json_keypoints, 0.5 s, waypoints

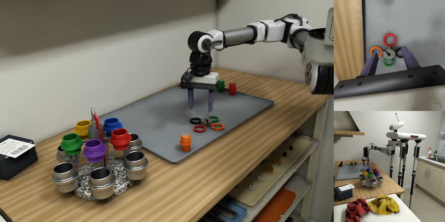R 625 45 95, 0 0 -100, 94 35 0, 58. Base. Camera 9 853 541, 63 -65 -41, -73 -68 -5
{"arm": {"points": [624.4, 45.4, 214.6, 588.4, 32.1, 94.5, 661.3, 58.9, 94.8]}, "base": [0.0, 0.0, 0.000]}

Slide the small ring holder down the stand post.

{"arm": {"points": [630.3, 6.2, 210.9, 594.6, -8.7, 90.8, 666.9, 19.8, 91.0]}}
